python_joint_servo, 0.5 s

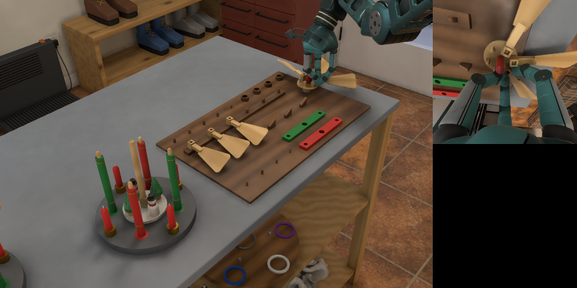R joints 21 41 52 38 -104 83, 548 -113 50, -7 -1 -100, -10 -99 1, 3, tips 0 -5 152, 18 11 151, -3 2 151. Torso joints 725. Base. Camera -298 685 690, 70 -38 -60, -51 -86 -5
arm.servo_j([0.364, 0.709, 0.908, 0.665, -1.823, 1.440])
arm.gripper.move(0.003)
arm.move_thumb(0.000, -0.005, 0.152)
arm.move_index(0.018, 0.011, 0.151)
arm.move_middle(-0.003, 0.002, 0.151)
torso.move(0.725)
base.move(0.000, 0.000, 0.000)

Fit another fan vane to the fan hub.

arm.servo_j([0.362, 0.707, 0.923, 0.668, -1.831, 1.449])
arm.gripper.move(0.025)
arm.move_thumb(0.000, 0.021, 0.135)
arm.move_index(-0.011, -0.006, 0.131)
arm.move_middle(0.025, -0.014, 0.126)
base.move(0.000, 0.000, 0.001)
